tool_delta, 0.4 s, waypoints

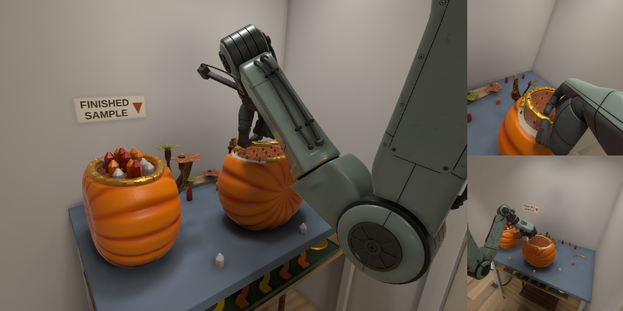R 49 182 632, -12 97 20, 60 -9 79, 4, tips 22 38 128, 24 68 131, 8 54 76, -14 51 68. Base. Camera 414, 1 31 95, 100 -2 0

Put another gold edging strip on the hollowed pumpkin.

R502483502501499500496t502503499i501497498m500499501r500500500 B500500500
